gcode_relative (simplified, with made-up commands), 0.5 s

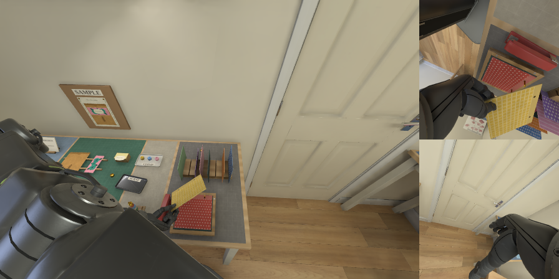R 403 -400 543, 0 0 -100, 100 0 0, 81, tips 13 -10 103, 18 89 104, 3 90 105, -11 90 102, -24 88 86. L 243 278 139, 98 -11 -16, 19 62 76, 0, tips 13 -36 103, 20 -44 105, 5 -44 104, -8 -36 47, -19 -35 43. Base. Head 33 46. Camera 119 44 738, 58 38 -72, 54 -84 0

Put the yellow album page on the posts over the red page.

T2 G91 G1 X-9.1 Y-6.0 Z-28.9 A24.9 B-2.7 C-19.6 S0.0
T2 M100 (ring) 0.1 -1.7 -0.5
